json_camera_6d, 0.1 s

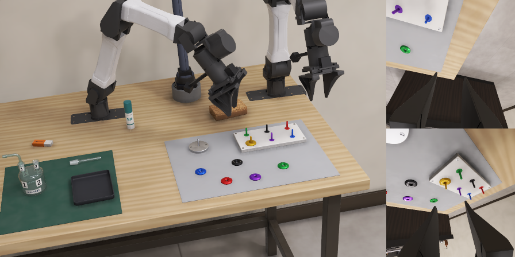R 109 -59 1864, 61 76 24, 37 -54 76, 46. L 358 -95 1823, 18 97 15, 96 -21 19, 44. Camera 1023, -7 -86 -51
{"right": {"position": [0.109, -0.059, 1.864], "rotation": [-0.699, 0.376, 0.608, 0.370, -0.537, 0.758], "gripper": 0.046}, "left": {"position": [0.358, -0.095, 1.823], "rotation": [-0.211, -0.113, 0.971, 0.961, -0.207, 0.185], "gripper": 0.044}}

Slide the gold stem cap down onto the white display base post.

{"done": true}
